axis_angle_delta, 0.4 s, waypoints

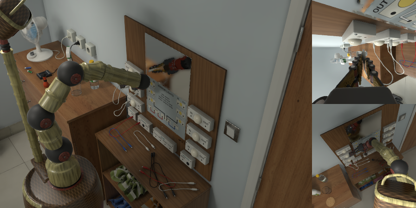R 583 230 434, 20 85 -49, 1 -50 -87, 10. Base. Camera -300 -1181 1513, 49 63 -60, 79 -62 0

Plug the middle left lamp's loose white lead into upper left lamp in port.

position: 2.5 -0.4 -0.3; rotation: 0.15 0.04 -0.99 0.8; gripper: 0.0
base: 0.0 0.0 0.0
